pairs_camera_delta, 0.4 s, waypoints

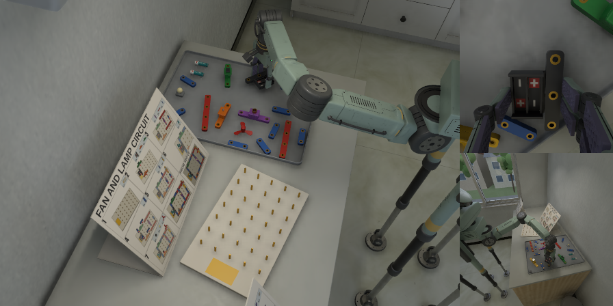R 115 -267 1645, -3 58 82, -49 -72 49, 61. Base. Camera 1227, 3 -58 -82

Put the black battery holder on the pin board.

position x=+1 y=-9 z=-12 grip=-8
